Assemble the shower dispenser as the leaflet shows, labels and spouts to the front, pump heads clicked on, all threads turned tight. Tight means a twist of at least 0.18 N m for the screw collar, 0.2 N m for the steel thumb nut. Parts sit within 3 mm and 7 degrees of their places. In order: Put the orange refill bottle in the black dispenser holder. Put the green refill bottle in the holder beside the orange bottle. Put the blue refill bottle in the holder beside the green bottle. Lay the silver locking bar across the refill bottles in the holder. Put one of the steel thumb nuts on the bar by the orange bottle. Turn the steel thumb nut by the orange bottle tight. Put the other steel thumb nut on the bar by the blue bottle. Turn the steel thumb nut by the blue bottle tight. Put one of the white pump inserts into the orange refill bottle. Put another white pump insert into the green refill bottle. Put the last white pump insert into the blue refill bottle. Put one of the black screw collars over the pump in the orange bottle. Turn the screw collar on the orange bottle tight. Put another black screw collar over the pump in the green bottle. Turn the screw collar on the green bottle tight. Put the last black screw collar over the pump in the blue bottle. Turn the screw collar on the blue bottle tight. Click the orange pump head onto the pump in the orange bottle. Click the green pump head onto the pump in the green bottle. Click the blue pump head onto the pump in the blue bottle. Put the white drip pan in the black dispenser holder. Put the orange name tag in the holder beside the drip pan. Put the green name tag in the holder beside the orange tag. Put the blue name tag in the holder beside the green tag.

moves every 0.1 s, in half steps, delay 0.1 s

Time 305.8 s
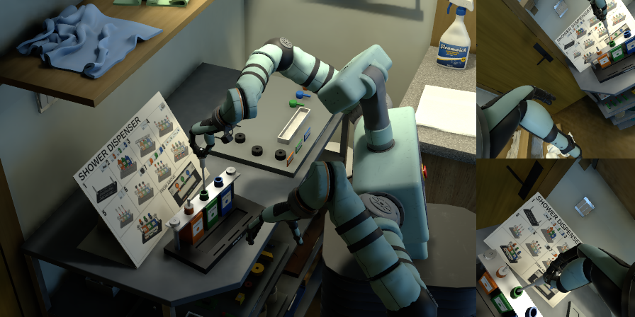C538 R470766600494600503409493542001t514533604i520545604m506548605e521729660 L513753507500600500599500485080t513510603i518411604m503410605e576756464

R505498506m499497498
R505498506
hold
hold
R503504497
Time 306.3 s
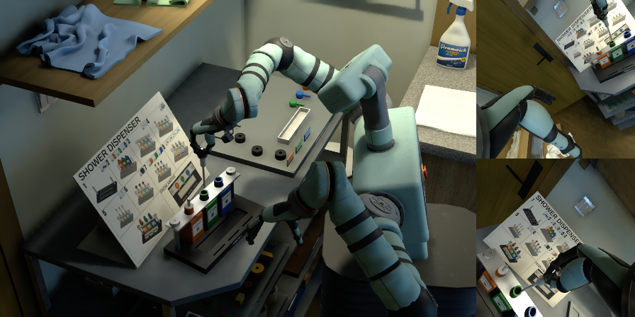C538 R470766601494600503409494542001t514533604i520545604m505547604e521729660 L513753507500600500599500485080t513510603i518411604m503410605e576756464

R505514496
R503520497
R503522500e487520497
R503528503
R503538503
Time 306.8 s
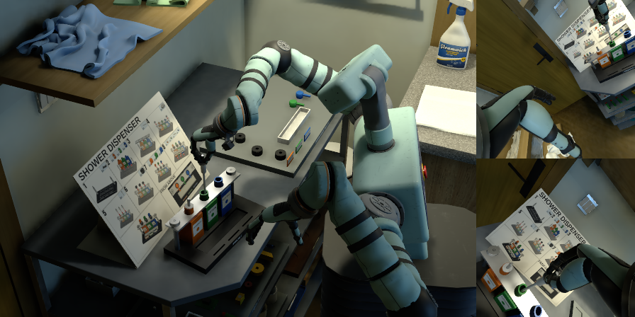C538 R470773600494600503409494542001t514533604i520545604m505547604e519733660 L513753507500600500599500485080t513510603i518411604m503410605e576756464

R501550502
R503558500
R503548500
R504534502
R504526502
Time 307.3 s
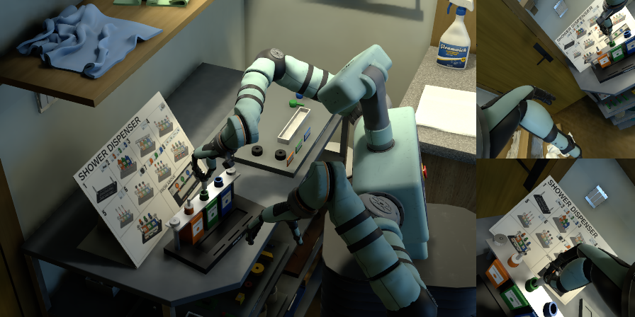C538 R470786600494600503409493542001t514533604i520545604m505547604e516739661 L513753507500600500599500485080t513510603i518411604m503410605e576756464

R504524502
R501522502
R501520502t498503499
R503520503
R503518503e492522499
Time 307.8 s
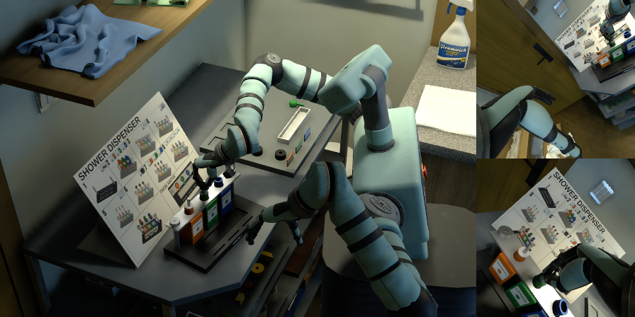C538 R470794600494600503409493542001t513533604i520545604m505548604e514742661 L513753507500600500599500485080t513510603i518411604m503410605e576756464

R504510502
hold
Rt499502500
Rt499501500i500501501m500498500
Rm500499500
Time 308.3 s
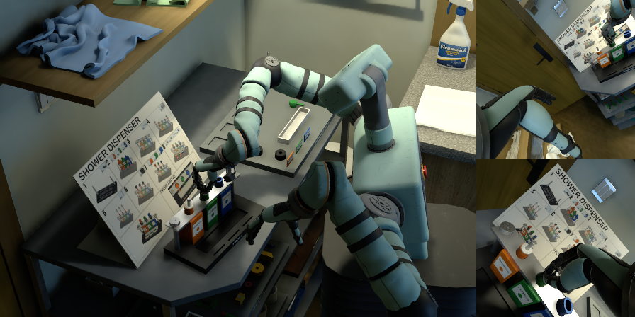C538 R470795600494600503409493542001t513533604i520545604m505548605e514744661 L513753507500600500599500485080t513510603i518411604m503410605e576756464

Rt500501500i500499500
Rt500500499i500500499m500500499
Rt500499499i500501499m500501499
Rt500498500i500503500m500502500
Rt500497500i500503500m500503500
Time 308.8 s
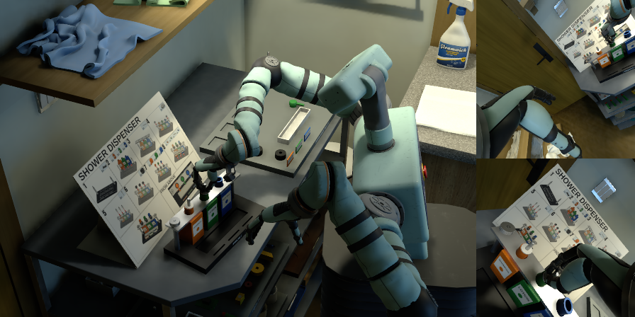C538 R470795600494600503409494542003t513532604i520546604m505549604e514744661 L513753507500600500599500485080t513510603i518411604m503410605e576756464

Rt500496500i500504500m500504500
Rt500496500m500502500
Ri500503500m500501500
Rt500497501i500503501m500501501
Ri500503501
hold
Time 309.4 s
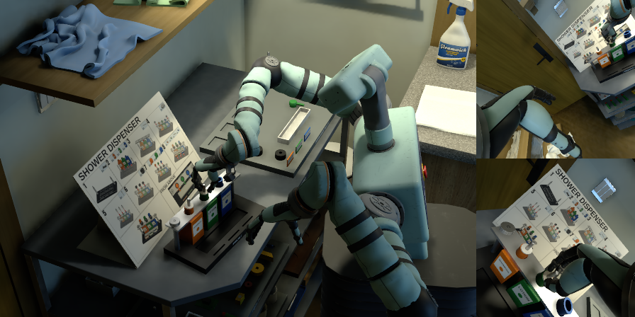C538 R470795600494600503409494542015t513526604i520553605m505553605e514744661 L513753507500600500599500485080t513510603i518411604m503410605e576756464

Rt500499500m500501500
hold
Ri500501500
R501494502
R501480502
R503464503t500499500i500501500m500501500
R507458515500502500500
R511460530t500499500
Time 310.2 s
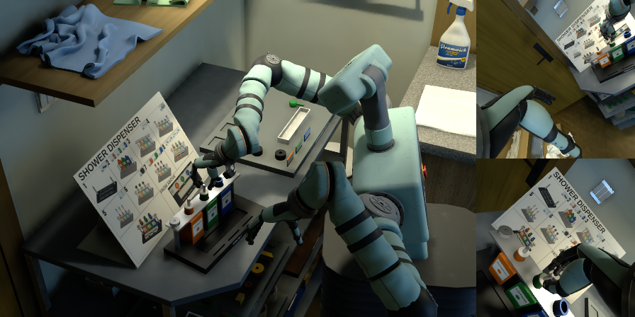C538 R470791600494600503409494542017t513525604i520554605m505554605e515742661 L513753507500600500599500485080t513510603i518411604m503410605e576756464

R518474553
R522488577
R525496593e526506588
R529500601e532516595
R530500602e542514595
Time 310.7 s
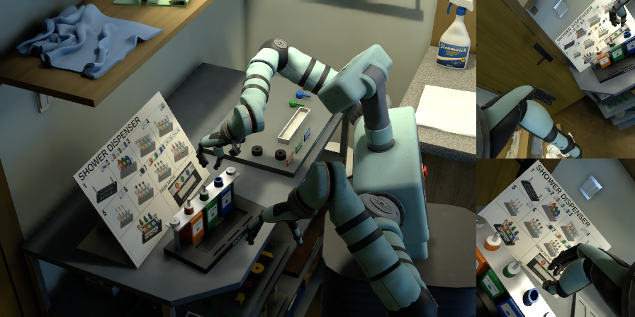C538 R475786619493600502410493542018t512524604i520555605m505555605e522739683 L513752507500600500599500485080t513510603i518411604m503410605e576756464

R528500604
R530500602
R531500604
R530500605500500497500
R530500605
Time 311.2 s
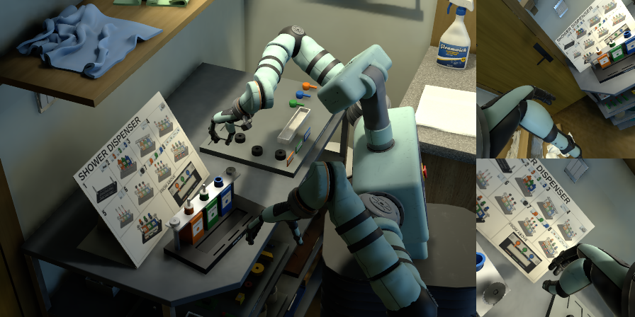C538 R483787647494600502410493542018t512524604i520555605m505555605e540743707 L513753507500600500599500485080t513510603i518411604m503410605e576756464

R530500602
R530500602
R530500602
R529500601
R529500601
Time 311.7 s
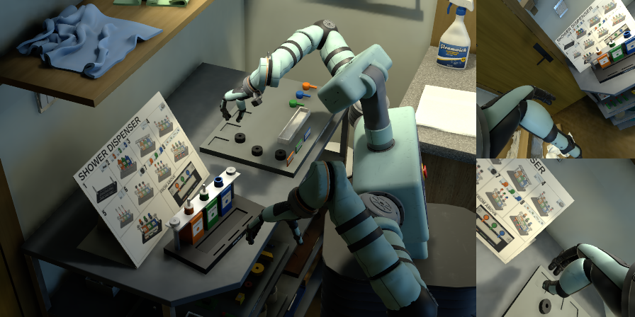C538 R490788675494600502409494542018t512524604i520555605m505555605e566748722 L513752507500600500599500485080t513510603i518411604m503410605e576756464

R530500602
R530498602
R529498601
R529500601
R530500600
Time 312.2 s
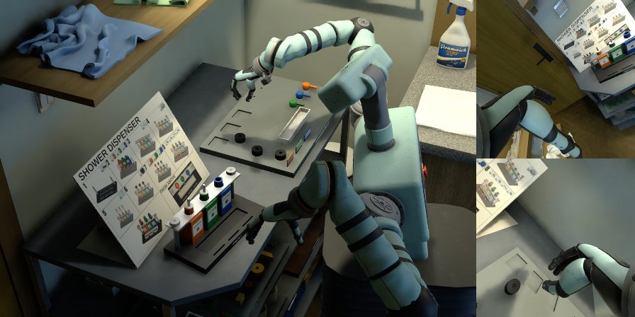C538 R497788701494600502409494542018t512524604i520555605m505555605e587748724 L513752508500600500599500485080t513510603i518411604m503410605e576756464

R530500600
R529498601500500500500
R529500601
R530500600
R530500600e514508499
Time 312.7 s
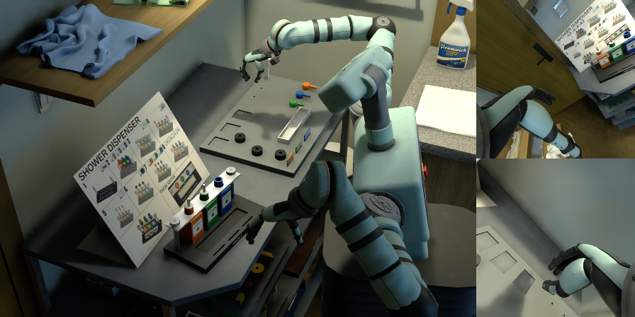C538 R505789732495600501409495542018t512524604i520555605m505555605e603746721 L513752508500600500599500485080t513510603i518411604m503410605e575756464

R529498601
R527498599
R529500598
R530500600502500499500
R530498600
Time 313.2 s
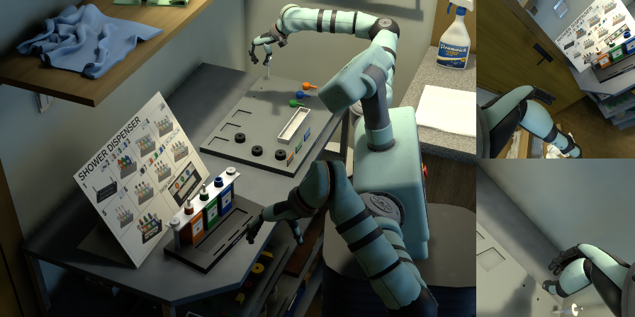C538 R512789760495600501409495542018t512524604i520555605m505555605e603748722 L513752508500600500599500485080t513510603i518411604m503410605e575756464

R528498596
R524500589
R520502569
R514502545
R508512525
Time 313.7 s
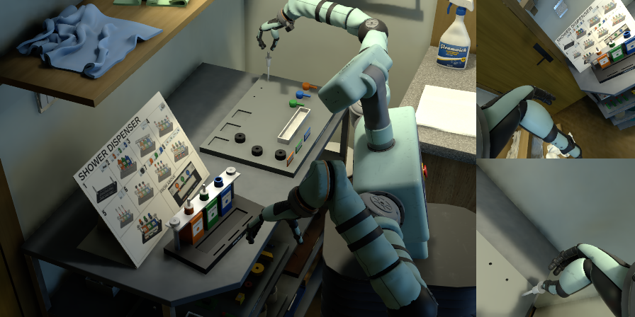C538 R518790784495600501409495542018t512524604i520555605m505555605e594750724 L513752508500600500599500485080t513510603i518411604m503410605e575756464

R504520507
R502514499
hold
hold
hold
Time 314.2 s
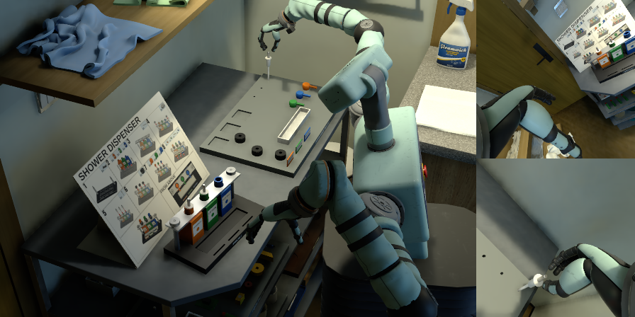C538 R519794786495600502409495542018t512524604i520555605m505555605e593750725 L513752508500600500599500485080t513510603i518411604m503410605e575756464

hold
hold
R499496496
R499496493
hold
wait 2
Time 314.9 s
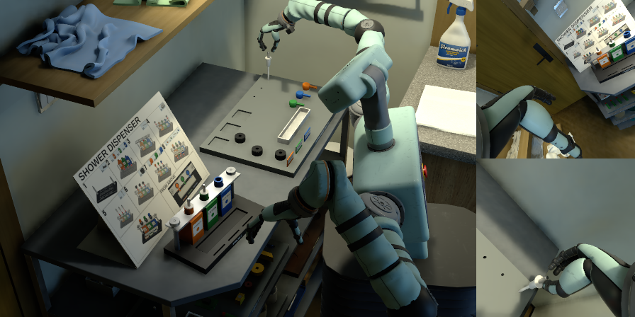C538 R518794785495600502409495542018t512524604i520555605m505555605e593750725 L513752508500600500599500485080t513510603i518411604m503410605e575756464

R502508496
R502518493
R501522494
R502520496
R503510497
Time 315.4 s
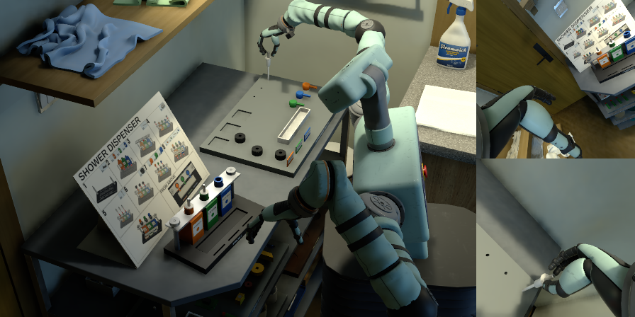C538 R518799784495600502409495542018t512524604i520555605m505555605e594750725 L513752508500600500599500485080t513510603i518411604m503410605e575756464

hold
R502496499
Rt500503500i500499500m500497500
Rt500505500i500496500m500495500
hold
Rt500504500i500496500m500495500
Rt500504500i500496500
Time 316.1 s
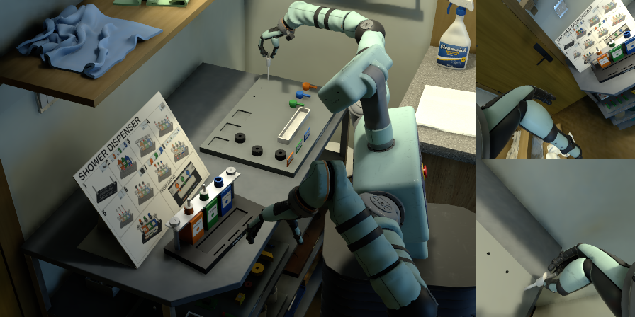C538 R518800784495600502409495542010t513528604i520551605m505550605e594750725 L513752508500600500599500485080t513510603i518411604m503410605e575756464

Rt500501500i500501500m500499500
Rt501505499i500498500m500498499
Rt500501500m500499500
Rt500502499i500499500m500498499
Rt500503499i500499500
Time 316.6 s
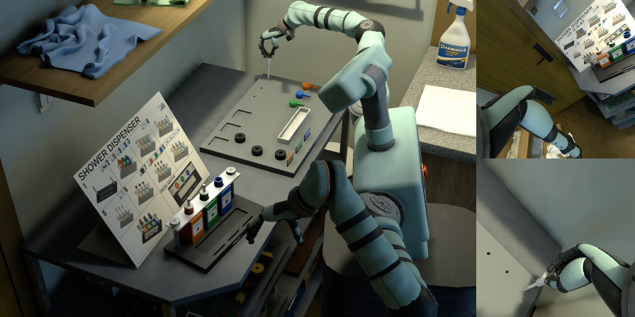C538 R518800784495600502409495542004t513531604i520548605m505548605e594750725 L513752508500600500599500485080t513510603i518411604m503410605e575756464

Rt500503499
Rm500498499
hold
hold
R502480499
